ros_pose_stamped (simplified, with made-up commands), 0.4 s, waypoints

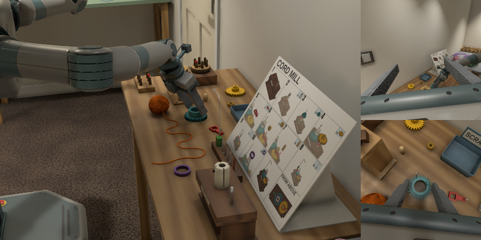R 692 -244 38, 44 22 -87, 45 -89 0, 64. L 499 159 469, 68 -73 -7, -72 -68 12, 128. Base. Camera 345 -1625 727, 19 87 -46, 98 -22 -2
right_pose: {position: {x: 0.6923, y: -0.2441, z: 0.0376}, orientation: {x: -0.940, y: -0.225, z: -0.250, w: 0.059}}
right_gripper: {position: 0.0635}
left_pose: {position: {x: 0.4994, y: 0.1592, z: 0.4690}, orientation: {x: 0.688, y: -0.251, z: 0.606, w: 0.311}}
left_gripper: {position: 0.1280}
base: {forward: 0.0000, left: 0.0000, turn_left: 0.000}

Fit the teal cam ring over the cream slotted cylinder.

right_pose: {position: {x: 0.6919, y: -0.2441, z: 0.0277}, orientation: {x: -0.940, y: -0.225, z: -0.251, w: 0.059}}
left_pose: {position: {x: 0.4989, y: 0.1591, z: 0.4692}, orientation: {x: 0.687, y: -0.251, z: 0.607, w: 0.311}}
